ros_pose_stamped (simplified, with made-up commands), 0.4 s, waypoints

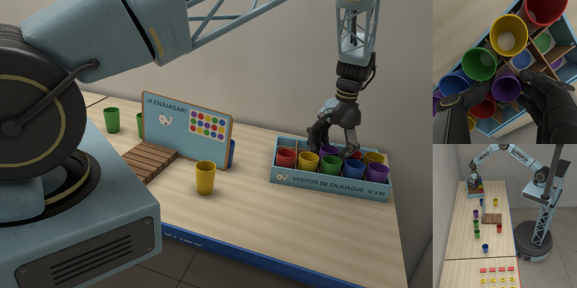R 870 113 87, 0 3 -100, 5 100 3, 61, tips 0 -41 175, 30 38 177, 0 43 178, -30 38 177. Base. Camera 47 -386 584, 53 70 -49, 82 -58 5
pose: {position: {x: 0.8696, y: 0.1128, z: 0.0874}, orientation: {x: -0.027, y: -1.000, z: -0.015, w: 0.001}}
gripper: {position: 0.0612}
thumb: {thumb_x: 0.0000, thumb_y: -0.0410, thumb_z: 0.1753}
index: {index_x: 0.0303, index_y: 0.0379, index_z: 0.1774}
middle: {middle_x: 0.0000, middle_y: 0.0435, middle_z: 0.1780}
ring: {ring_x: -0.0303, ring_y: 0.0380, ring_z: 0.1774}
base: {forward: 0.0000, left: 0.0000, turn_left: 0.000}

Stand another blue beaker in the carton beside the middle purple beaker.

pose: {position: {x: 0.8696, y: 0.1128, z: 0.1074}, orientation: {x: -0.027, y: -1.000, z: -0.015, w: 0.001}}
gripper: {position: 0.0608}
thumb: {thumb_x: 0.0000, thumb_y: -0.0429, thumb_z: 0.1754}
index: {index_x: 0.0303, index_y: 0.0411, index_z: 0.1784}
middle: {middle_x: 0.0000, middle_y: 0.0415, middle_z: 0.1780}
ring: {ring_x: -0.0303, ring_y: 0.0412, ring_z: 0.1776}
base: {forward: 0.0003, left: 0.0000, turn_left: 0.000}
